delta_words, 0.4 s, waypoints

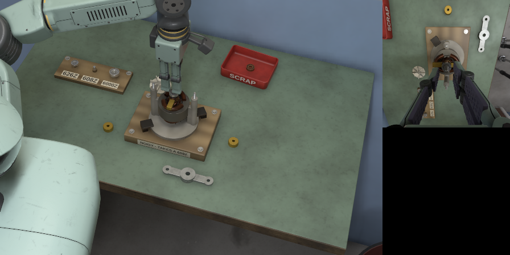R -10 992 942, 2 100 3, -29 3 -96, 27. Base. Camera 1166, 2 78 63, 100 -3 0

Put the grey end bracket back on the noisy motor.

R up 19 near 16 tipaway 12 tipright 10 open 23 B500500500
